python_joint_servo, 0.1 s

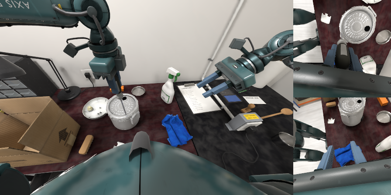R joints 80 81 -69 117 -50 74 -56, 368 -227 329, -1 71 -71, 100 1 0, 42. L joints 124 32 -105 111 -62 84 155, 379 92 344, 0 -1 -100, 99 -17 1, 28. Torso joints 399. Base. Head -2 47. Camera 109 -3 576, 68 -3 -74, -4 -100 0
right.servo_j([1.399, 1.406, -1.209, 2.034, -0.867, 1.293, -0.985])
right.gripper.move(0.042)
left.servo_j([2.167, 0.557, -1.831, 1.944, -1.080, 1.460, 2.697])
left.gripper.move(0.028)
torso.move(0.399)
base.move(0.000, 0.000, 0.000)
head.move(-0.044, 0.827)

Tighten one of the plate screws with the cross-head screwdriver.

left.servo_j([2.168, 0.558, -1.830, 1.946, -1.080, 1.460, 2.698])
left.gripper.move(0.001)
